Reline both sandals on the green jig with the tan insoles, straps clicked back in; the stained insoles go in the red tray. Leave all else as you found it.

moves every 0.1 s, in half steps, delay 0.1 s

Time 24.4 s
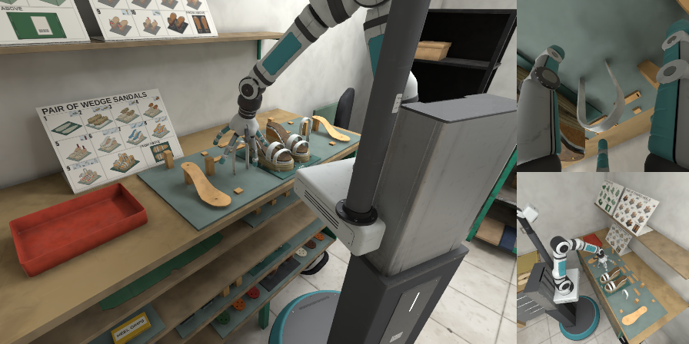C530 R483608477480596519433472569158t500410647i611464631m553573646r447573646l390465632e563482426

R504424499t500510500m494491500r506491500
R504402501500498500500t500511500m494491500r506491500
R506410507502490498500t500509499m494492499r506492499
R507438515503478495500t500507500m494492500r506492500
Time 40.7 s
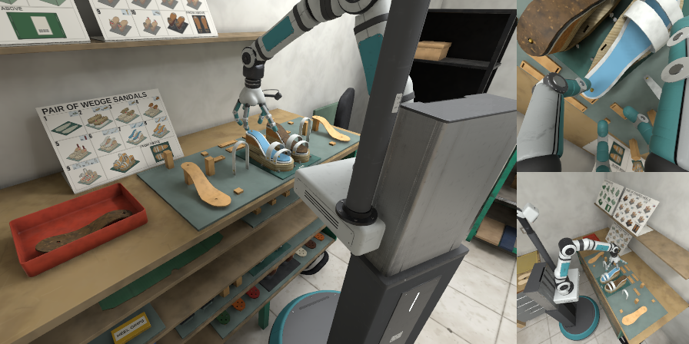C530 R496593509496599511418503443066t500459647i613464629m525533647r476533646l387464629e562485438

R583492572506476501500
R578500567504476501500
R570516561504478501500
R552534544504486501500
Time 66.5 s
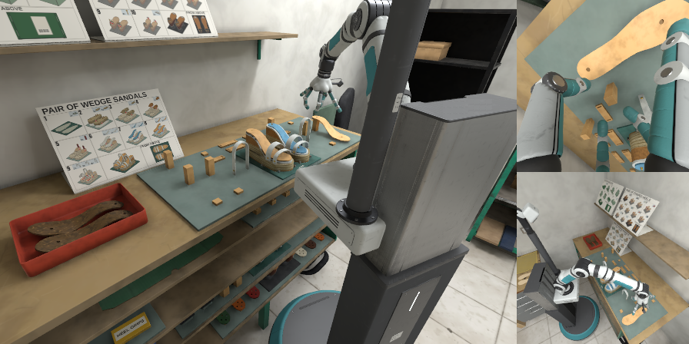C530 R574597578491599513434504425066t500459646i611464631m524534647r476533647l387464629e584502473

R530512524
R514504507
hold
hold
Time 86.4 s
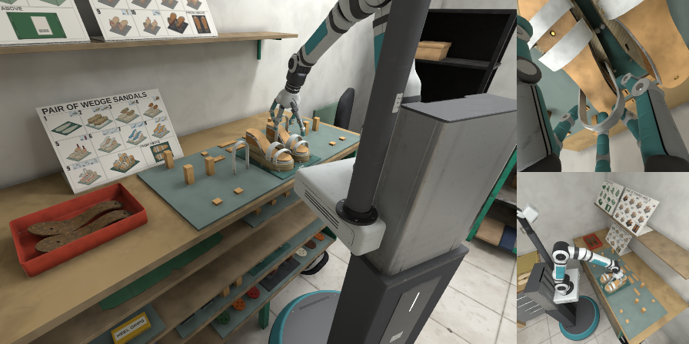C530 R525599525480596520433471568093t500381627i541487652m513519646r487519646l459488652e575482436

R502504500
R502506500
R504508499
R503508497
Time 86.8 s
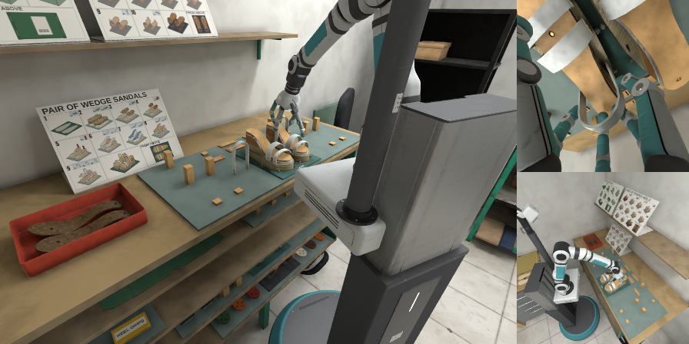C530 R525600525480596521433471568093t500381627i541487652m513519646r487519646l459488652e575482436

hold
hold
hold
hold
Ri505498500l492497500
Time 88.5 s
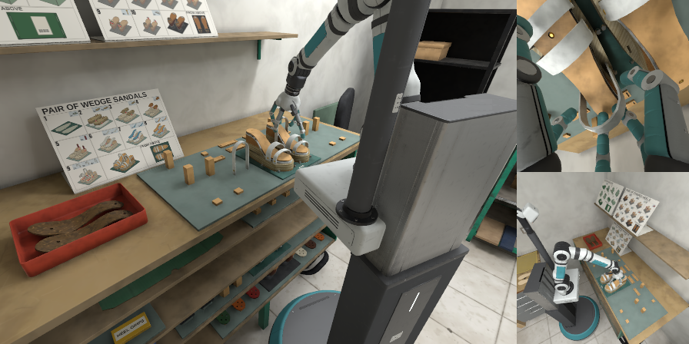C530 R526601525480596521433471568093t500381627i549484647m513519646r487519646l451484647e575482437

hold
hold
hold
R504476499
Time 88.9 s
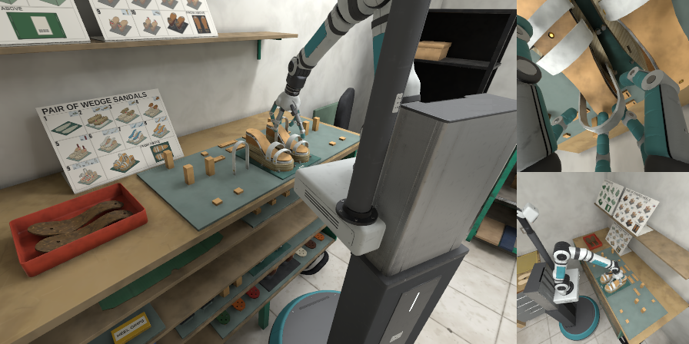C530 R526601525480596521433471568093t500381627i548485647m513519646r487519646l451484646e575482437

R503454497
R512440489500502500500
R519440482498502498500
R522468479495500497500
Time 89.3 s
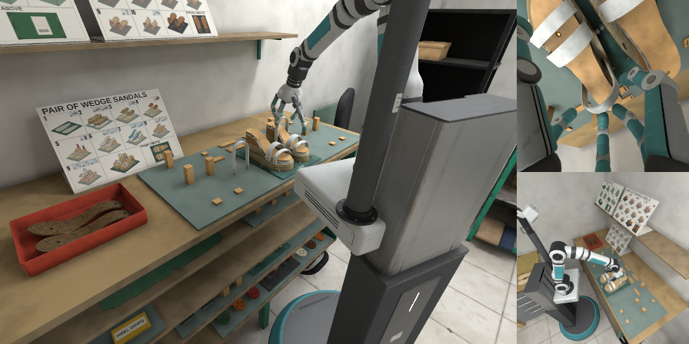C530 R527591523480596521433471569093t500381627i549485647m513519646r487519646l451484646e577481432

R521500483
R514514489
R507514494
R504516499
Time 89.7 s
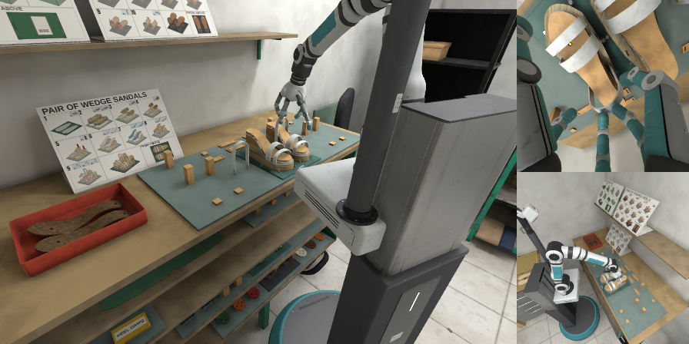C530 R530591520481596519433473569093t500381627i549485646m513518646r487519646l451484646e579480428

R502522500m500499501r500499501
R502522498498502498500m501499502
Rm499498501r500498501
R503510497m498498501r500498501
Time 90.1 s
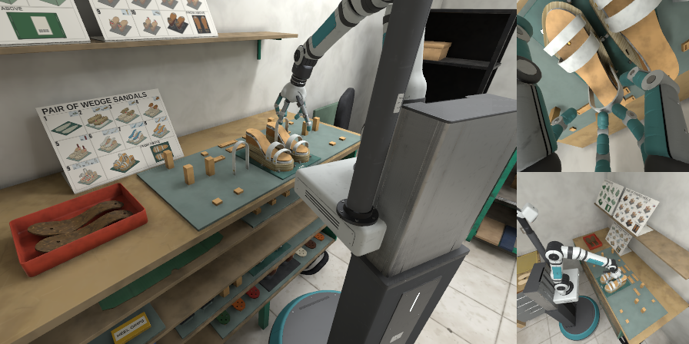C530 R530591521480596520433472569092t500381627i549485646m513518646r487518646l451484646e579480429

R503500497r499499502
R504490499m498498501
R502484500m500500499r499500499
R502486500
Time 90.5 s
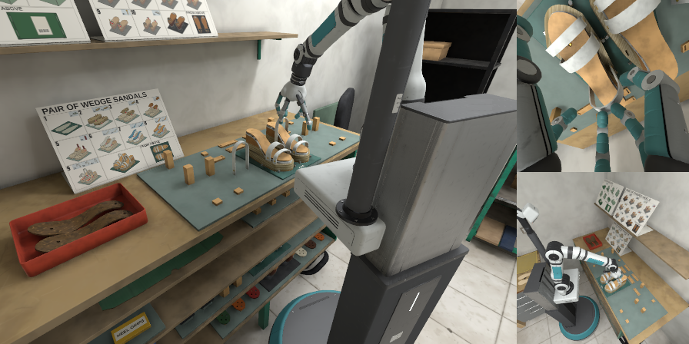C530 R530589520482596519433474570091t500381627i549485646m512516647r487517648l451484646e580480428

hold
Rr500501500
hold
R502496498
R492480490
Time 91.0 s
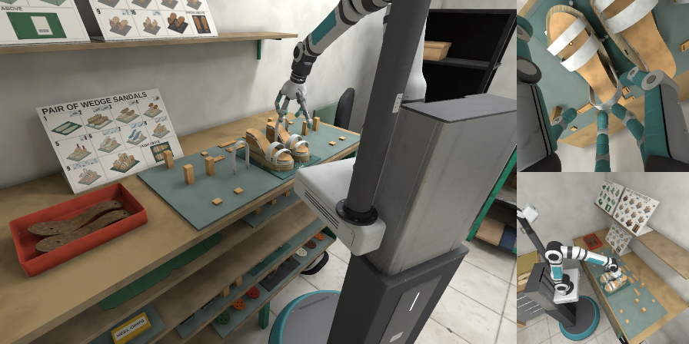C530 R530589520482597519433474570093t500381627i549485646m513518646r486518647l451484646e580480428

R479464478
R456476458
R436496440
R428508432
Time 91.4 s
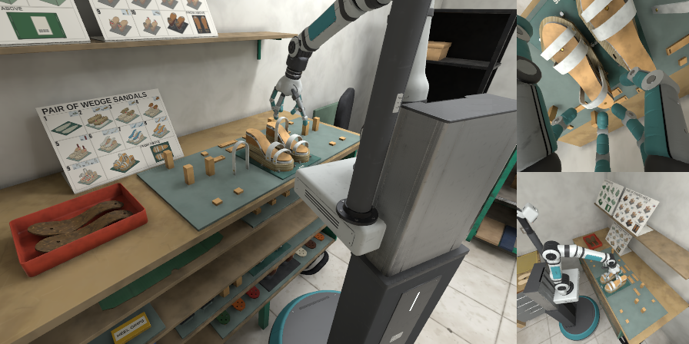C530 R523585514482597519433474570093t500381627i549485646m513518646r486518647l451484646e580479424

R428508432
R428508432
R426508432
R426510432
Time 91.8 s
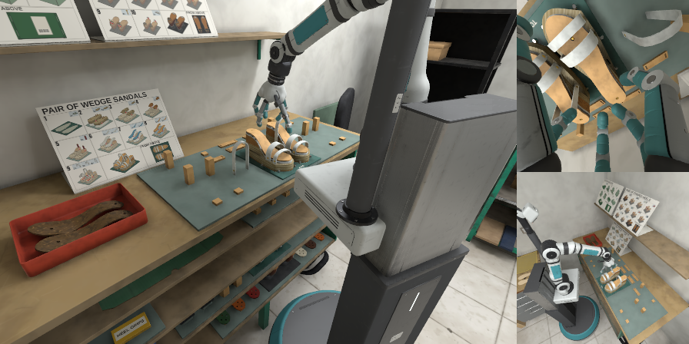C530 R506586499482597519433474570093t500381627i549485646m513518646r486518647l451484646e579479421

R428510434
R428508434
R431506435
R445506446
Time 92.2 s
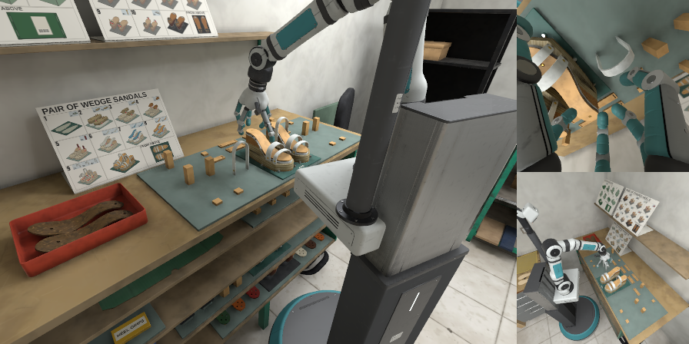C530 R490589484482597519433474570093t500381627i549485646m513518646r486518647l451484646e575479421

R461504463
R482500481
R497500495500498500500
hold
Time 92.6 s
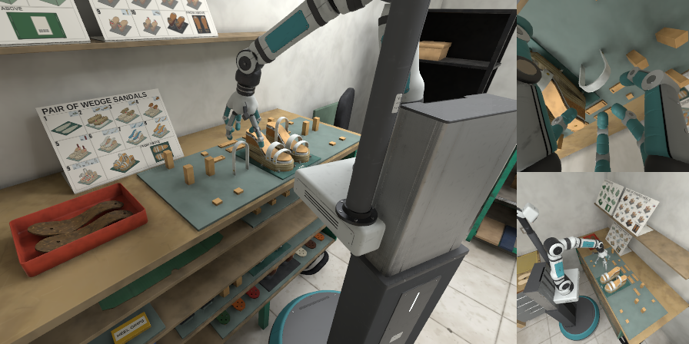C530 R483590477482597519433474570093t500381627i549485646m513518646r487518647l451484646e572480421

R502498500
R502500500
R504518499
R504542499
R502562500
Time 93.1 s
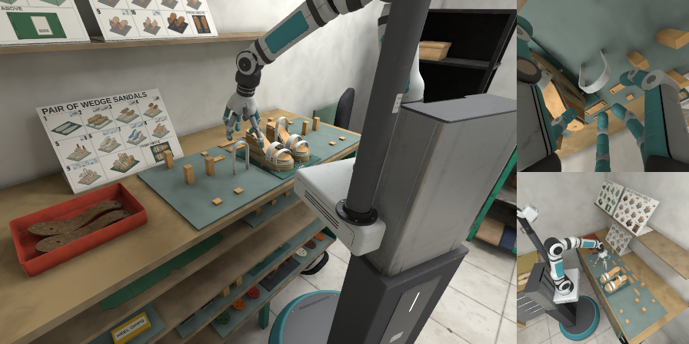C530 R483593477482597519433474569093t500381627i549485646m513518646r487518647l451484646e570480422

R502570500498500500500
R504560499
R504542501500500502500
R504520499
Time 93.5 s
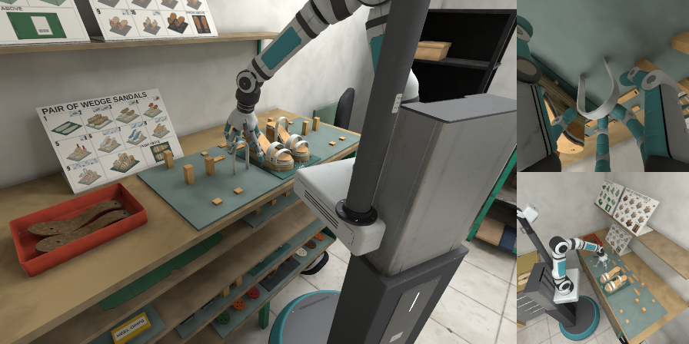C530 R483606477482597518432475569093t500381627i549485646m513518646r487518647l451484646e564482426

hold
hold
R502498500
Ri492502500l508503500
Ri495501502l505502502
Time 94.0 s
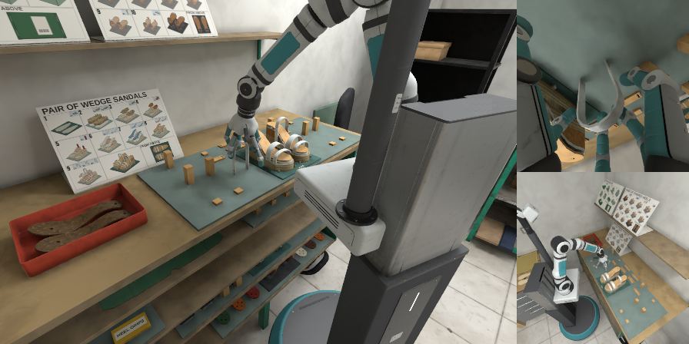C530 R483608477482597518433474569093t500381627i549485646m513518646r487518647l451484646e562482426

Ri495501502l505502502
Ri495502502l505502502
Ri495502502l505502502
Ri495502502l505501502
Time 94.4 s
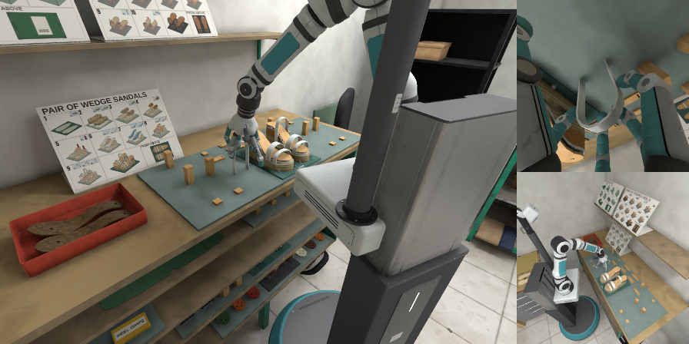C530 R483608477482597518433474569093t500381627i542486649m513518646r487518647l458487649e562482426

Ri495501501l505501501
Ri494500501l506500501
Ri494500501l506499501
Ri493499501l507499501
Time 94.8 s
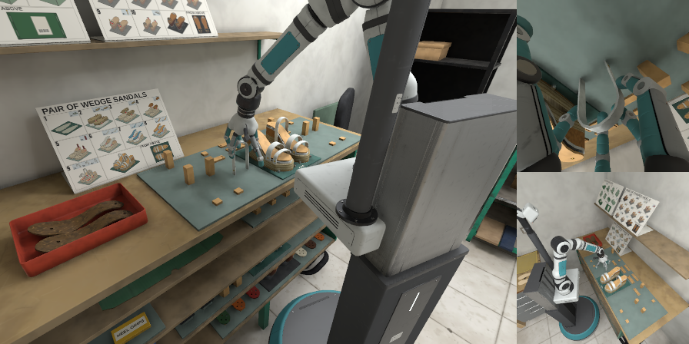C530 R483608477482597518433474569093t500381627i541487651m513518646r487518647l459487651e562482426

Ri493500500l508500500
hold
hold
R502474500
R502446500
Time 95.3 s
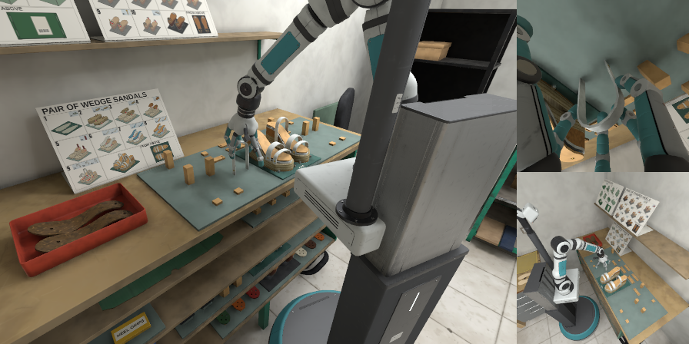C530 R483608477482597518433474569093t500381627i540487652m513518646r487518647l461486652e564482426

R504420499
R504406501
R510402510
R522410524
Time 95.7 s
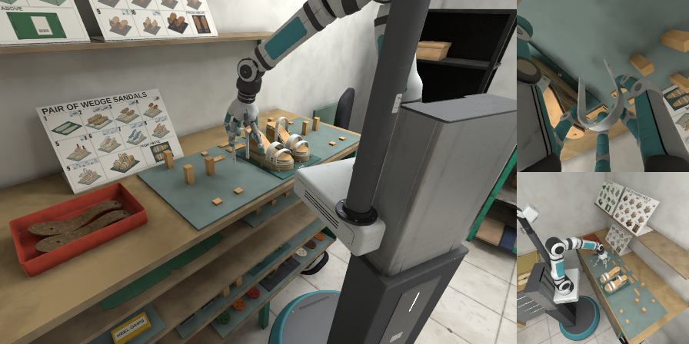C530 R483593477481597518433474569093t500381627i541486653m513518646r487518647l460486653e571480422

R538430543500500502500
R552454560502500502500
R559476573502500502500
R562492577502500502500
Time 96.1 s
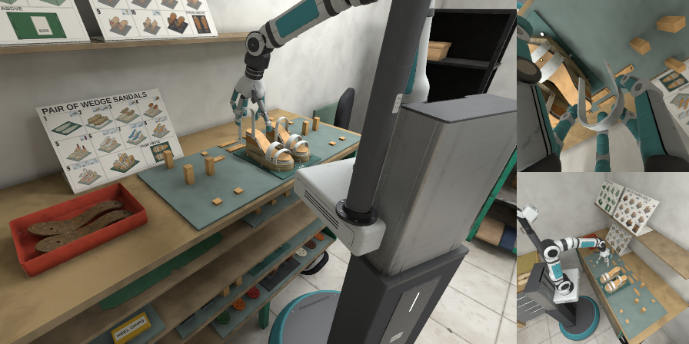C530 R492577488480596519433473569093t500381627i541486653m513518646r487518647l460486653e579478418

R563504574502502502500
R557518565504502501500
R537550541
R518578517
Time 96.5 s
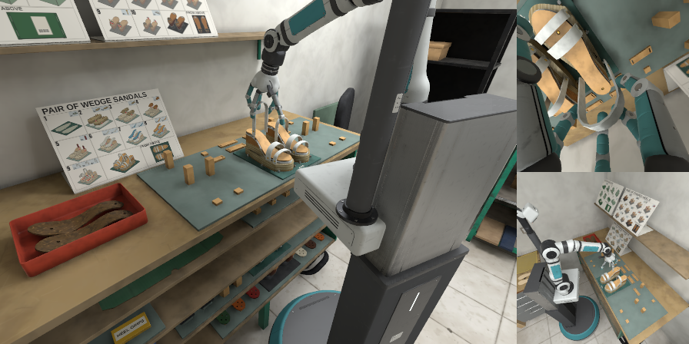C530 R503578502479596520434471569093t500381627i541486653m513518646r487518647l460486653e579479420

R505574503
R502552500
R503526497
hold
